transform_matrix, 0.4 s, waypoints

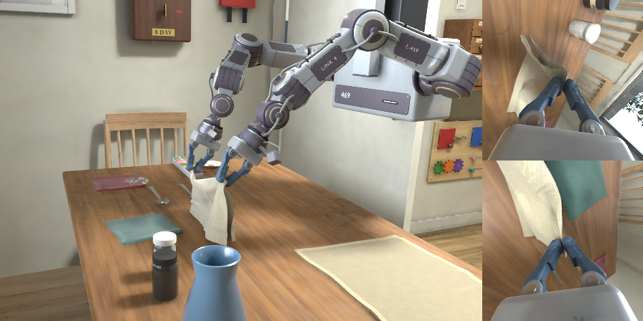R 518 -189 135, 42 -7 -90, 88 -21 43, 1. L 560 40 168, 61 -10 -79, 78 -13 62, 2. Base. Camera 1071 879 463, -53 -81 -25, -84 54 3
right matrix: 0.223 0.879 0.422 0.518 0.974 -0.212 -0.075 -0.189 0.024 0.428 -0.904 0.135; gripper: 0.001
left matrix: 0.165 0.776 0.609 0.560 0.986 -0.130 -0.101 0.040 0.001 0.618 -0.786 0.168; gripper: 0.002
base: 0.000 0.000 0.000

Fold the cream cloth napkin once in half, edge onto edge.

right matrix: 0.167 0.780 0.604 0.531 0.986 -0.133 -0.101 -0.213 0.002 0.612 -0.791 0.167; gripper: 0.000
left matrix: 0.165 0.775 0.610 0.573 0.986 -0.130 -0.101 0.039 0.001 0.619 -0.786 0.168; gripper: 0.004
